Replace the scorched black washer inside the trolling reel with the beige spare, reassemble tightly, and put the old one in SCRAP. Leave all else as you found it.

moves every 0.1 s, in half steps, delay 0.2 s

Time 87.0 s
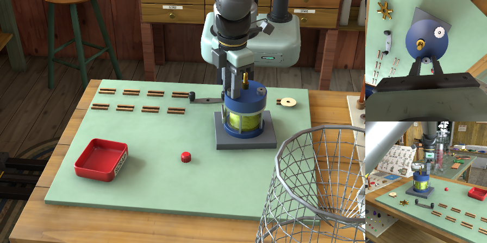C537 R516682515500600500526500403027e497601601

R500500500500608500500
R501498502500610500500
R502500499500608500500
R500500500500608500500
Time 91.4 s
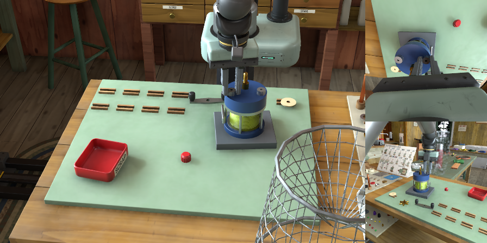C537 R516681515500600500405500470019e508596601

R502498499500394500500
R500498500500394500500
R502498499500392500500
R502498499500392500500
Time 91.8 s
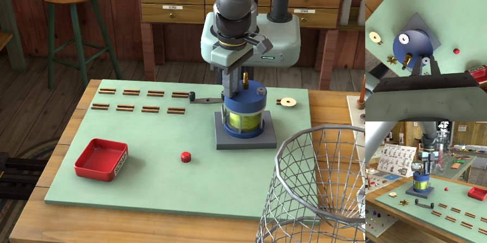C537 R516681515500600500448500415019e503598601

R502498499500394500500e466518498
R500498500500394500500
R500498500500392500500
R500498500500392500500
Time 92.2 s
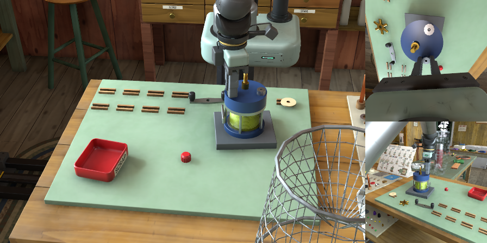C537 R516681515500600500526500404019e496601601

R500496500500398500500
R500496500500426500500
R500494500500460500500
R500494500500484500500
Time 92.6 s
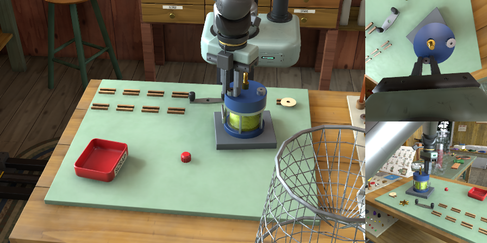C537 R516681515500600500588500452019e490605600

hold
R500494500500498500500
hold
hold
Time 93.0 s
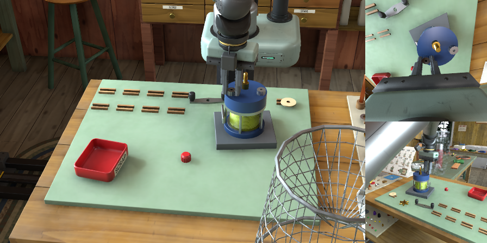C537 R516681515500600500595500469019e489607600

R500494500500502500510
R500494500500502500509
hold
hold
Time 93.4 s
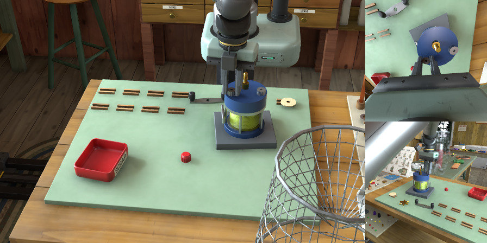C537 R516681515500600500595500470025e489606600

R501502502500506500500
R501504502500546500500e508496501
R500506500500588500500
R500504500500606500500
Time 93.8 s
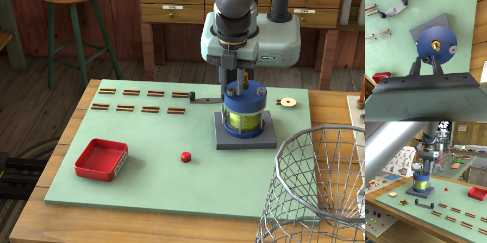C537 R516681515500600500595500468028e489606600

R500500500500608500500
R500500500500608500500
R500500500500610500500
R500500500500610500500e524486502
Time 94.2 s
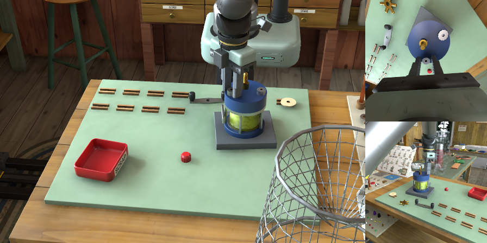C537 R516681515500600500548500412028e495602601

R500500500500610500500
R498500501500610500500
R500498500500608500500
R499500498500608500500
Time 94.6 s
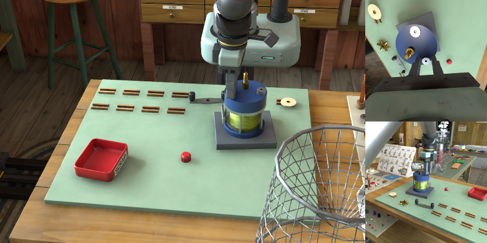C537 R516681515500600500467500406028e501599601

R500500500500608500500
R501500502500608500500
R500500500500610500500
R500500500500610500500e520494500
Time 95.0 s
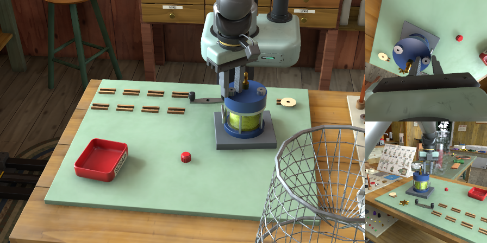C537 R516681515500600500408500461028e508597601

R500500500500608500500
R500500500500608500500
R500500500500610500500
R500498500498610501500
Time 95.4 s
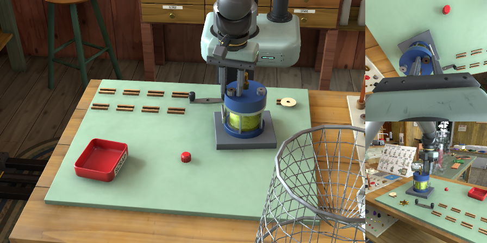C537 R516681515500600500414500551028e514595601

R500500500498610501500
R500500500500608500500
R500500500499608498500
R500500500499610498500e517500500
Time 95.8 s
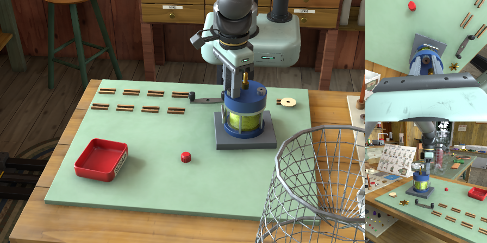C537 R516681515499600500470500595028e519594601

R500500500500610500500
R499500498500610500500
R502500499500602500500
R500500500500562500500
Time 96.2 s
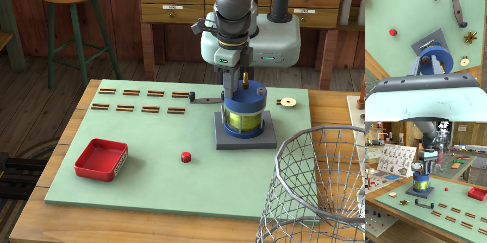C537 R516681515500600500551500586028e524594600

R500500500500520500500
hold
hold
R500500500500500500472
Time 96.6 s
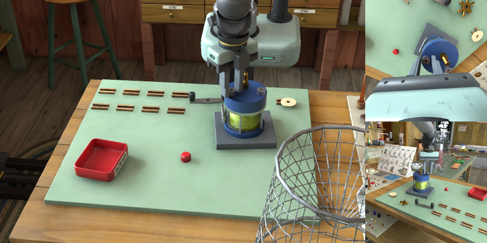C537 R516681515500600500585500552028e527594600

hold
hold
hold
R500500500500492500500
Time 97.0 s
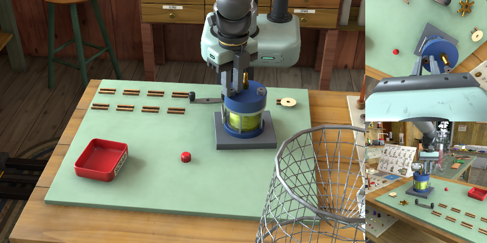C537 R516681515500600500585500552018e527594600

R500500500500454500500
R500500500500414500500
R500500500500396500500
R500500500500394500500e472500503
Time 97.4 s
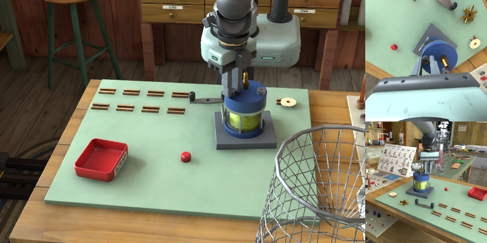C537 R516681515500600500570500571018e526594600

R500500500500394500500
R500500500500392500500
R500500500500392500500
R500500500500392500500
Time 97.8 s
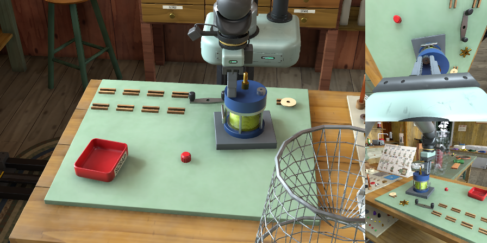C537 R516681515500600500497500600018e521594601

R499500498500392500500
R499500498500392500500
R499498498500394500500e471504501
R499498498500394500500
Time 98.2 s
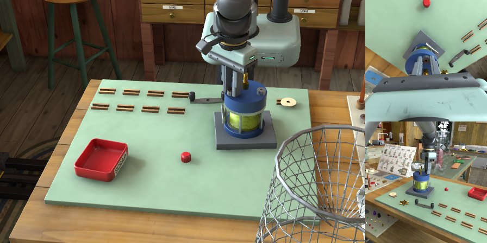C537 R516681515500600500424500565018e516595601

R499498498500394500500
R499498498500394500500
R499498498500392500500
R500498500500392500500
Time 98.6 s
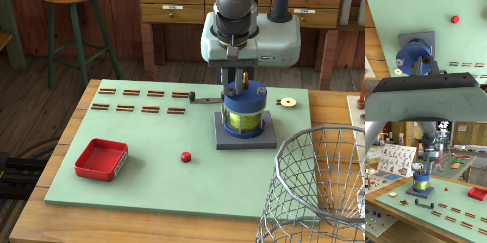C537 R516681515500600500400500490018e510596601

R502498499500394500500e468512501
R502498499500394500500
R500498500500392500500
R500498500500392500500
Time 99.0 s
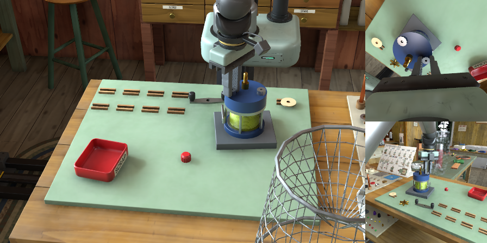C537 R516681515500600500439500421018e504598601

R500498500500392500500
R500498500500392500500
R500498500500394500500e466518498
R500498500500394500500
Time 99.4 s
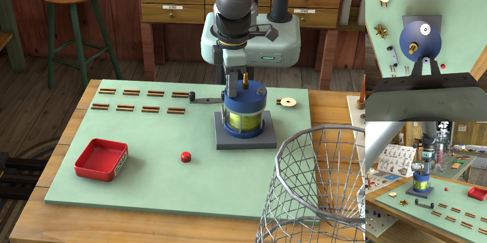C537 R516681515500600500527500404018e497601601

R500498500500392500500
R500498500500398500500
R500496500500426500500
R500494500500460500500
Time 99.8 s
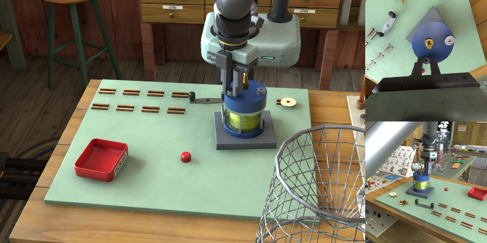C537 R516681515500600500583500445018e491604600

R500494500500482500500
hold
hold
R500494500500502500510
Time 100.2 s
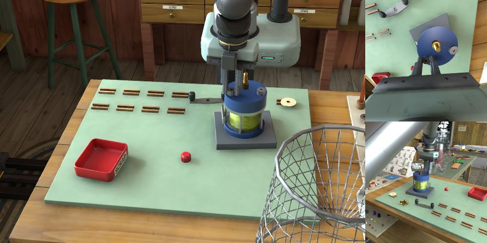C537 R516681515500600500596500470018e489606600

R500494500500502500509
R500494500500500500500
hold
R501502502500508500500
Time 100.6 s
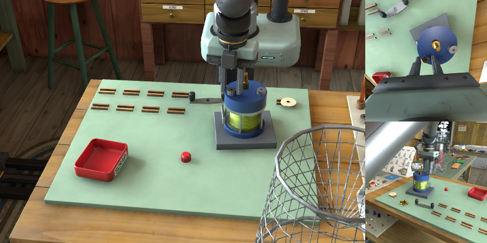C537 R516680515500600499595500470027e489606600

R501504502500546500500
R500506500500586500500e518488501
R500506500500606500500
R498502501500610500500
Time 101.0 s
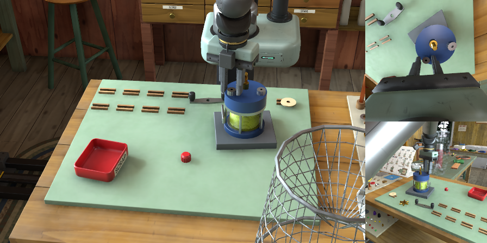C537 R516681515500600500585500448027e490605600

R500498500500610500500
R500498500499610498500
R500500500500608500500
R500500500500608500500
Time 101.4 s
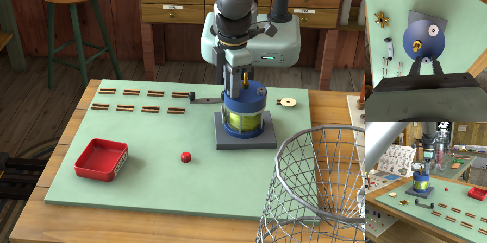C537 R516681515500600500519500402027e496601601

R500500500500610500500
R500500500500610500500e523492501
R502500499500608500500
R500500500500608500500
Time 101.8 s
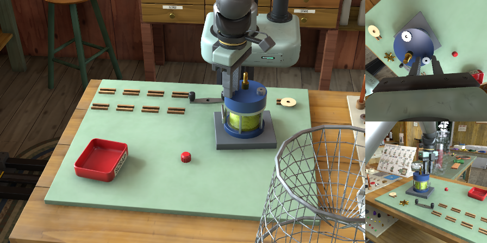C537 R516681515500600500440500420027e503598601

R501500502500610500500
R500500500500610500500
R500500500499608498500
R500500500499608498500
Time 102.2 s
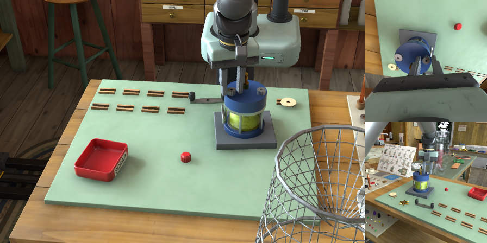C537 R516681515500600500400500491027e509596601

R500500500500608500500
R500500500500610500500e519496498
R500500500500610500500
R498500501500610500500
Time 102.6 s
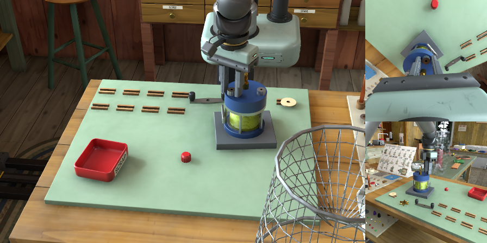C537 R516681515500600500426500567027e515595601

R502500499500610500500
R500498500500608500500
R500500500500608500500
R500500500500610500500
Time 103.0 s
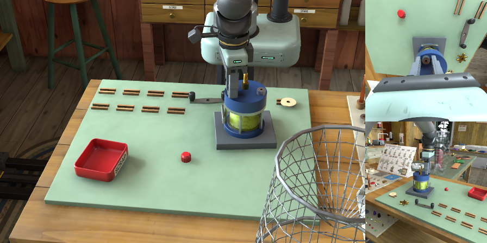C537 R516681515500600500501500600027e520594601

R500500500500610500500
R500500500500602500500
R500500500498562501500
R500500500498520501500
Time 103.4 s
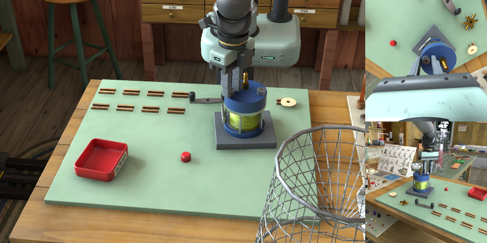C537 R516681515500600500574500567027e525594600

R500500500500504500500
hold
hold
R500500500500498500472
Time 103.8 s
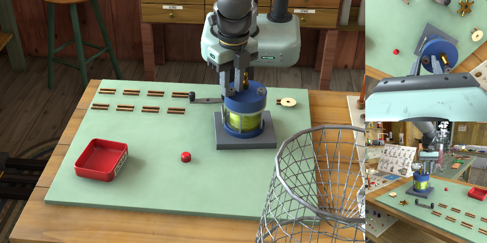C537 R516681515500600500586500552027e527594600

hold
hold
hold
R500500500500494500500
